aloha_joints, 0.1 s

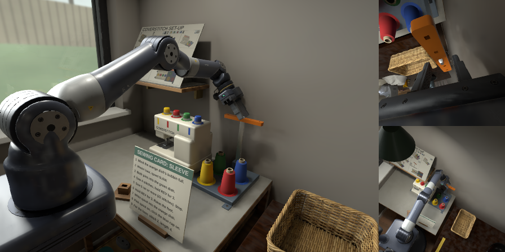R joints -1 73 23 -41 84 95, 741 -132 276, 4 -65 -76, 100 2 4, 44. Torso joints 580. Base. Camera -62 -491 520, 73 59 -33, 64 -77 4
[-0.018, 1.271, 0.402, -0.709, 1.463, 1.661, 0.40, 0.580, 0.000, 0.000, 0.000]

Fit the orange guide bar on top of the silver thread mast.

[-0.025, 1.204, 0.468, -0.708, 1.469, 1.665, 0.40, 0.581, 0.000, 0.000, 0.000]
